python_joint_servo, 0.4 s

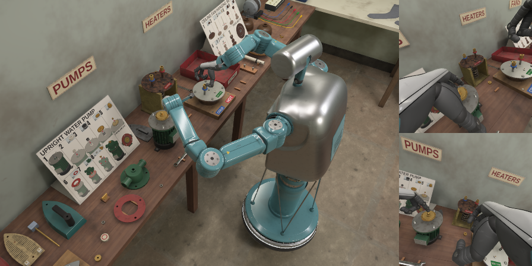R joints 117 -1 -74 90 62 -96 110, 511 125 339, 10 39 -91, 97 -25 0, 28, tips 16 17 107, 16 77 107, 6 43 75. L joints 101 68 -71 99 101 -66 24, 553 281 270, -10 -39 -91, -97 25 0, 71, tips 15 12 123, 15 -106 123, 6 -44 74. Torso joints 211. Base. Camera -139 1163 1347, 36 -57 -74, -84 -54 0
right.servo_j([2.041, -0.025, -1.288, 1.577, 1.086, -1.675, 1.923])
right.gripper.move(0.028)
right.move_thumb(0.016, 0.017, 0.107)
right.move_index(0.016, 0.077, 0.107)
right.move_middle(0.006, 0.043, 0.075)
left.servo_j([1.765, 1.191, -1.231, 1.729, 1.771, -1.147, 0.418])
left.gripper.move(0.071)
left.move_thumb(0.015, 0.012, 0.123)
left.move_index(0.015, -0.106, 0.123)
left.move_middle(0.006, -0.044, 0.074)
torso.move(0.211)
base.move(0.000, 0.000, 0.000)

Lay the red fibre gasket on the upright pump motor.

right.servo_j([2.041, -0.027, -1.289, 1.575, 1.086, -1.675, 1.922])
right.move_thumb(0.016, 0.017, 0.106)
right.move_middle(0.007, 0.043, 0.074)
left.servo_j([1.764, 1.192, -1.231, 1.728, 1.772, -1.146, 0.416])
left.gripper.move(0.072)
left.move_index(0.016, -0.106, 0.124)
base.move(0.000, 0.048, 0.000)
